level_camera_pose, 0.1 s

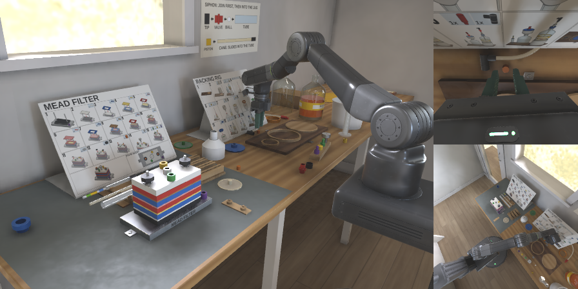R 213 479 1520, 0 100 0, 54 0 84, 28. Base. Camera 522, 1 36 93, 100 -3 0
R553620630500600500554500584028 B500500500

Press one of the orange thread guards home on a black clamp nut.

hold
